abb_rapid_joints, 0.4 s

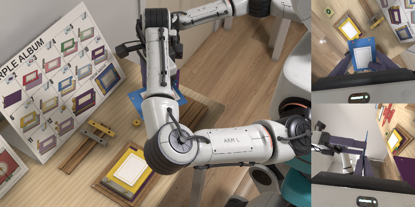R joints 81 1 -92 54 -3 70 -8, 409 213 1026, -55 84 0, 0 0 -100, 5. L joints 126 55 -101 107 114 -101 -65, 405 266 1034, 0 0 -100, 89 -45 0, 99. Torso joints 291. Base. Camera -36 867 1915, 37 -51 -77, -80 -59 0
T_ROB_R: MoveAbsJ [81.2,1.5,-92.4,54.2,-3.1,70.0,-7.6], vmax, fine, tool0;
T_ROB_R: g_MoveTo 5.2;
T_ROB_L: MoveAbsJ [125.6,55.3,-101.5,106.6,114.5,-101.3,-64.9], vmax, fine, tool0;
T_ROB_L: g_MoveTo 99.1;
Set_torso [290.9];
Set_base [0.0,0.0,0.0];

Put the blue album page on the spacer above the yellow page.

T_ROB_R: g_MoveTo 24.2;
T_ROB_L: MoveAbsJ [125.6,55.5,-101.4,106.7,114.5,-101.1,-65.0], vmax, fine, tool0;
T_ROB_L: g_MoveTo 90.0;
Set_base [-0.1,0.0,0.0];
